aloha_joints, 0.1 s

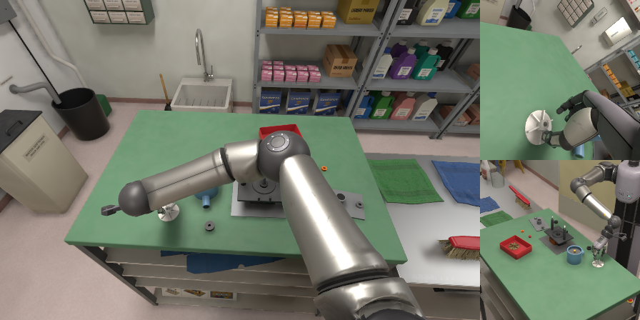R joints 93 14 69 93 -125 -80 111, 529 34 51, 0 0 -100, 92 -39 0, 23, tips 12 15 104, 13 64 105, 5 36 62, -8 34 55. Torso joints 831. Base. Head -22 48. Camera 124 -31 622, 62 -25 -74, -38 -93 0
[1.621, 0.245, 1.208, 1.616, -2.179, -1.405, 1.931, 0.28, 0.012, 0.015, 0.104, 0.013, 0.064, 0.105, 0.005, 0.036, 0.062, -0.008, 0.034, 0.055, 0.831, 0.000, 0.000, 0.000, -0.385, 0.837]

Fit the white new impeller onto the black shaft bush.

[1.607, 0.239, 1.195, 1.603, -2.192, -1.390, 1.938, 0.29, 0.013, 0.015, 0.104, 0.013, 0.064, 0.105, 0.005, 0.036, 0.062, -0.008, 0.034, 0.055, 0.831, 0.000, 0.000, 0.000, -0.385, 0.837]
